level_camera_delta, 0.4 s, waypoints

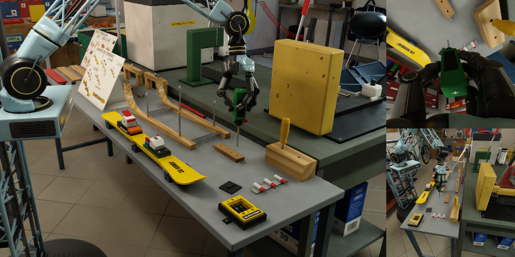R 162 461 1257, 5 96 -26, 99 -8 -13, 37, tips 0 -29 175, 30 25 179, 0 32 179, -30 -4 173. Base. Camera 722, 0 40 92, 100 0 0

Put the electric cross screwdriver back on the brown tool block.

R647496477501465497485t500524491i500485495m500481495r500499500 B500500500
